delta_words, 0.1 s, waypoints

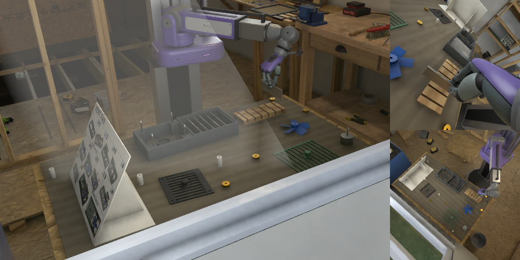R 286 730 1711, 2 100 1, -90 3 -44, 0, tips 15 39 122, 23 53 121, 9 53 123, -8 28 66, -17 31 57. Base. Camera 870, -3 48 88, 100 7 0

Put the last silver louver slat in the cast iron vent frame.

R left 70 near 40 tipaway 2 tipright 3t503522489i498492497m496487493r500500499l500500501 B500500500
